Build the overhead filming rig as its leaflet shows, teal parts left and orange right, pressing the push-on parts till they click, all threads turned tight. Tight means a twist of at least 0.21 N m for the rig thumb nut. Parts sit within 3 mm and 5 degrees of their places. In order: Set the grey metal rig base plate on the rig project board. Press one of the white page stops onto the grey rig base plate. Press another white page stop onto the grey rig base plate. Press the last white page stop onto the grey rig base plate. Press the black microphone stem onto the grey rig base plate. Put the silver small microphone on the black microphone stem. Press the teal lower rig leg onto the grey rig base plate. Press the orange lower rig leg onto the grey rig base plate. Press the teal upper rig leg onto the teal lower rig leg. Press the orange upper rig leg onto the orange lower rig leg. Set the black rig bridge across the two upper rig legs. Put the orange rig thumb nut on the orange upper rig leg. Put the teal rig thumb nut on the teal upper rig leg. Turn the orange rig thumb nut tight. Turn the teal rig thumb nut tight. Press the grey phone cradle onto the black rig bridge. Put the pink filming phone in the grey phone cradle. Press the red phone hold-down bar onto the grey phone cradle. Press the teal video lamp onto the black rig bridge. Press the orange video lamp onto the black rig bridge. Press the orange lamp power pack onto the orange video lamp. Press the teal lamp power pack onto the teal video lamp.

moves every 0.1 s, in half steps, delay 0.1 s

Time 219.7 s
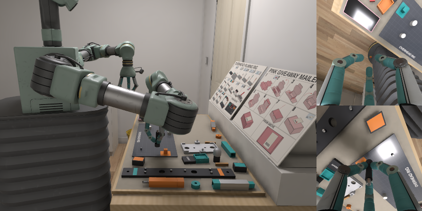C514 R499591465501600499461502592008t500487646i510506646m489506646e515543396 L458562565500600500590500456033t500524647i521488646m479488647e396508598

R410508542501522501500t500510495i488493493m513491492e492522577
R440514526501516501500t500508496i490494494m510492494
R464516513
Rt500509496
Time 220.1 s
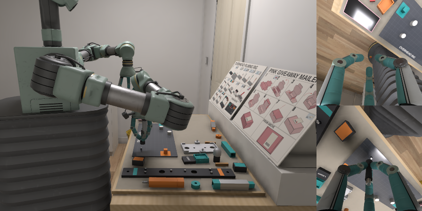C514 R485592472500600498473502596009t500487646i510506646m489506646e514546410 L458562565500600500590500456033t500524647i521488646m479488647e396508598

hold
hold
R499498499
hold
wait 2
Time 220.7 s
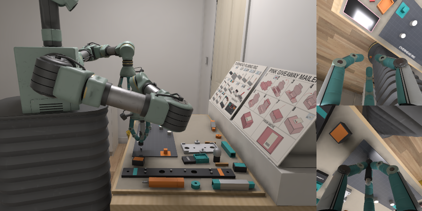C514 R484593473500600499474501596009t500487646i510506646m489506646e514547411 L458562565500600500590500456033t500524647i521488646m479488647e396508598

hold
hold
R500498497
hold
R500498497
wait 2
R498504496500500497500
R498510496
R498514496500500497500
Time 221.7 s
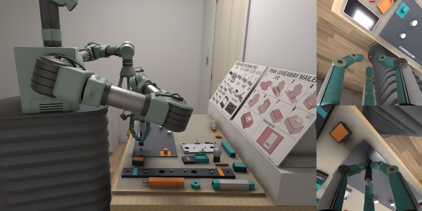C514 R484594472501600498474502596009t500487646i510506646m489506646e514547411 L458562565500600500590500456033t500524647i521488646m479488647e396508598

R500514497
R500514497
R500514497
R497514497
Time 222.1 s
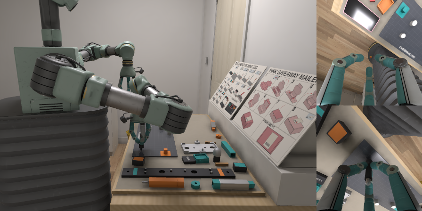C514 R484597472501600498474502596009t500487646i510506646m489506646e513549411 L458562565500600500590500456033t500524647i521488646m479488647e396508598

R497512497
R499508499t500510495i491494495
R500504497
hold
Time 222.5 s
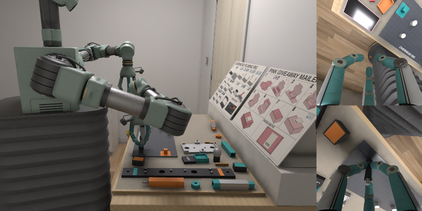C514 R484599472501600498474502596009t500487646i510506646m489506646e513550411 L458562565500600500590500456033t500524647i521488646m479488647e396508598

hold
hold
R498504496t500512494i488493493m513491492
R498510496t500519489i479488486m522486485
R498516496t500523485i474485480m527483479
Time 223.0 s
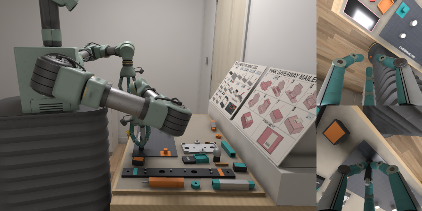C514 R484599472501600498474502596009t500487646i510506646m489506646e513551410 L458562565500600500590500456033t500524647i521488646m479488647e396508598

R500520497t500524485i473484478m528482477
R500526497t500526482i470482473m531480472
R500532497t500528481i467481469m535480468
R498536496t500529479i466480467m536479465
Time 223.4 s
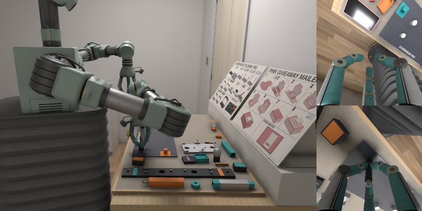C514 R484600472502600499474501596007t500488645i509505645m490506646e513551410 L458562565500600500590500456033t500524647i521488646m479488647e396508598

R500540497m536479467
Ri466481468
hold
R500530494
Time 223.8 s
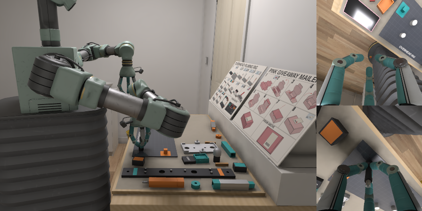C514 R484601473502600499474501596006t500488645i510504644m490505645e512552410 L458562565501600500590500456033t500524647i521488646m479488647e397508598

R500522494
R500512494
R500504494
R498502496
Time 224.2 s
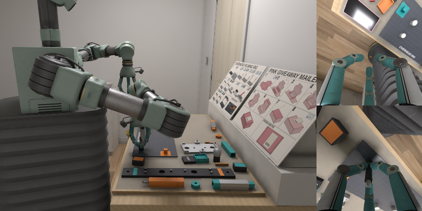C514 R484601473502600499474501596006t500488645i510505644m490505645e512552410 L458562565500600500590500456033t500524647i521488646m479488647e397508598

hold
hold
hold
R498502496t500516492i480489487m521488486
R500500497t500499500i499500500m501500500
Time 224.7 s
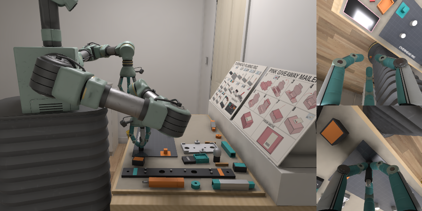C514 R484600472502600499474502596007t500488645i510505644m490506645e513552410 L458562565500600500590500456033t500524647i521488646m479488647e396508598

R500500497500500500500t500499500i501500500m499500500
R500500497t500498500i502501500m498501500
Rt500497499i502501499m497501499
R498496496t500493500i506503500m493504500
R498488496t500492501i507505501m492504501
